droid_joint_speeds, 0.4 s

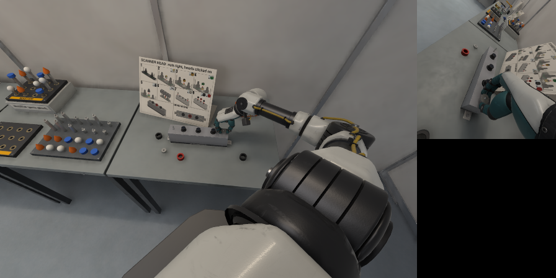R joints -10 63 98 82 -53 -36, 392 -453 914, -1 0 -100, 81 58 -1, 17, tips 15 30 124, 24 62 125, 6 62 125, -10 41 58, -21 41 53. Torso joints 444. Base. Head -41 53. Camera 46 -55 1539, 45 -40 -80, -66 -75 0

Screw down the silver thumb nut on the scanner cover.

[-0.36, -0.12, 0.37, -1.48, 0.28, 2.07, 0.98, 0.000, 0.000, 0.000, 0.000, 0.000, 0.000, 0.000, 0.000, 0.000, 0.000, 0.002, -0.003, -0.001, 0.003, -0.006, 0.000, 0.000, 0.000, 0.000, 0.00, 0.00]
